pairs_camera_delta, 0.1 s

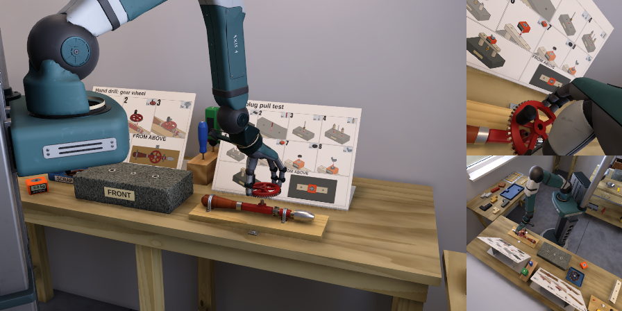R 78 81 1198, 0 95 32, 77 -20 60, 80, tips 15 0 125, 21 94 126, 4 95 125. Base. Camera 557, 0 -95 -32

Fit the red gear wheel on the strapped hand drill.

position x=-1 y=+3 z=+1 rotation rx=+0.3 ry=+0.2 rz=+0.7 grip=-15 thumb thumb_x=+0 thumb_y=+17 thumb_z=+0 index index_x=+0 index_y=-11 index_z=+1 middle middle_x=+0 middle_y=-6 middle_z=+0 | base forward=+0 left=+0 turn_left=+0.0
